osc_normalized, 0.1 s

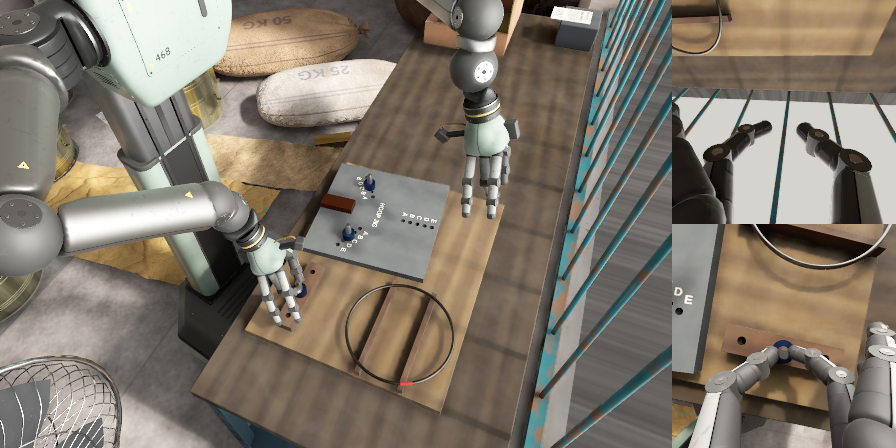R 469 -152 77, 43 15 -89, 45 -89 7, 8, tips 0 -14 144, 23 90 139, 0 11 146, -23 89 139. L 748 151 263, 41 -5 -91, -6 100 -8, 26, tips 0 23 145, 23 -103 129, 0 -21 146, -23 -103 129. Base. Camera 877 -510 929, -39 49 -78, 82 57 -6

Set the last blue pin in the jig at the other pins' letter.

[0.001, 0.000, 0.093, 0.000, 0.000, 0.000, 1.00, 0.000, 0.000, 0.000, 0.000, -0.021, 0.010, 0.000, 0.000, 0.000, 0.000, -0.013, 0.006, 0.000, 0.000, 0.000, 0.000, 0.000, 0.000, 0.58, 0.000, 0.000, 0.000, 0.000, 0.000, 0.000, 0.000, 0.000, 0.000, 0.000, 0.000, 0.000, 0.000, 0.000, 0.000]
